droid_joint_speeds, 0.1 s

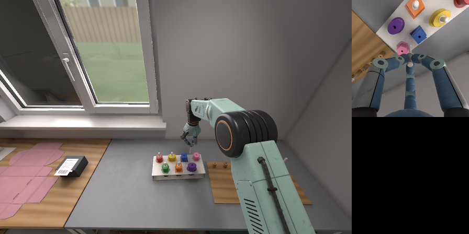R joints -13 45 66 -1 64 -11, 607 146 215, -1 1 -100, 91 42 -1, 7, tips 0 -12 146, 9 5 147, -10 6 147. Torso joints 310. Base. Camera 57 214 799, 81 3 -58, 4 -100 0

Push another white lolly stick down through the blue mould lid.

[-0.11, 0.09, -0.06, -0.01, -0.03, 0.11, 1.00, 0.000, 0.000, 0.000, 0.000, 0.000, 0.000, 0.000, 0.000, 0.000, 0.000, 0.000, 0.000, 0.00]
